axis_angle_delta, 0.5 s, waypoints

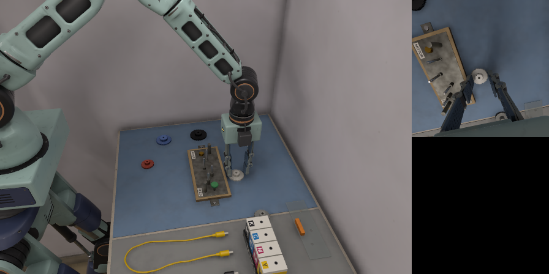R 568 59 855, 0 0 -100, 100 4 0, 38. Camera 411 -572 1515, 8 76 -64, 99 -12 -2

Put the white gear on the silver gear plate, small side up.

position: 0.0 -0.1 -0.7; rotation: 0.07 -0.98 0.16 0.2; gripper: 1.0
